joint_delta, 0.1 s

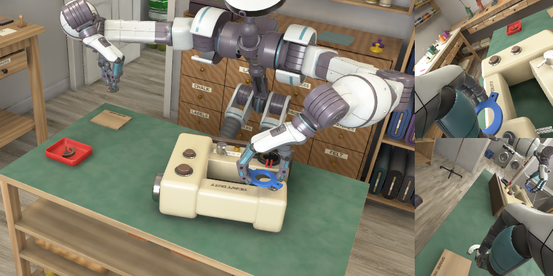R joints 111 71 -51 107 121 -90 -44, 613 -338 170, 0 0 -100, 7 100 0, 0, tips 21 47 153, 25 68 155, 9 56 78. L joints 140 51 -92 73 119 -71 -38, 873 311 168, 0 -1 -100, -51 86 -1, 65, tips 21 -12 153, 34 -97 155, 9 -97 155. Torso joints 279. Base. Camera 1873 537 874, -80 -31 -52, -41 91 8

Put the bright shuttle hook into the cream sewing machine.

R531441493497480498552501t501508497i501491497m500500500 L501500500500500499500485t500488500i499506500m500506499 B500500500
